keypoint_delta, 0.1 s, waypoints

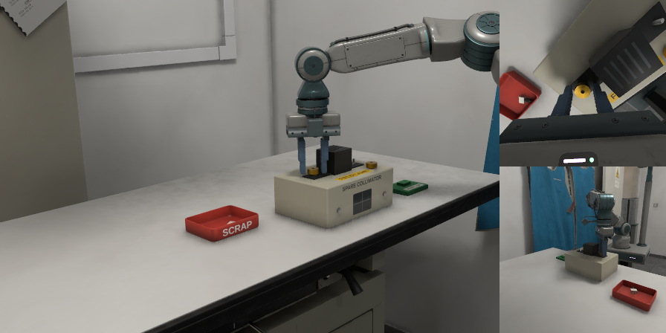R 126 317 1250, 0 100 1, 100 0 3, 35. Camera 431, -1 24 97, 100 4 0

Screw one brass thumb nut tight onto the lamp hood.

R500500500520501505479501496
